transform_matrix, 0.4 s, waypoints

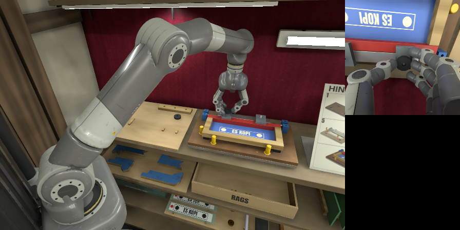R 715 98 101, -2 2 -100, -65 76 3, 29, tips 0 -24 174, 30 22 177, 0 28 178, -30 21 176. Camera 116 -448 582, 42 73 -54, 85 -52 -5
matrix: -0.756 -0.654 -0.020 0.715 -0.654 0.756 0.022 0.098 0.000 0.030 -1.000 0.101; gripper: 0.029; thumb: 0.000 -0.024 0.174; index: 0.030 0.022 0.177; middle: 0.000 0.028 0.178; ring: -0.030 0.021 0.176

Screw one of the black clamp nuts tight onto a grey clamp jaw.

matrix: -0.996 0.091 0.002 0.713 0.091 0.995 0.029 0.097 0.000 0.029 -1.000 0.101; gripper: 0.014; thumb: 0.000 -0.016 0.172; index: 0.030 0.020 0.176; middle: 0.000 0.018 0.176; ring: -0.030 0.019 0.176
